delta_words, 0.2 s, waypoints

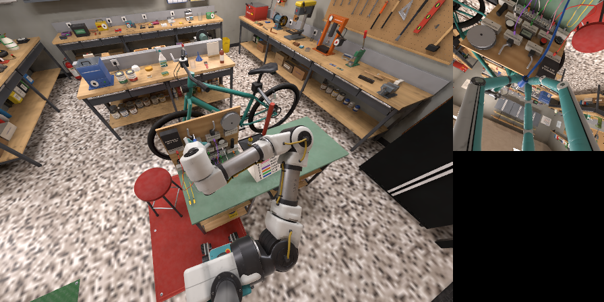R -161 557 452, -24 62 75, -95 0 -30, 7, tips 0 -21 198, 4 2 200, -4 1 200. Base. Camera 1165, -1 80 59, 100 1 0

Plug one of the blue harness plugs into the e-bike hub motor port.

R right 0 open 18t500518495i474485486m526486486
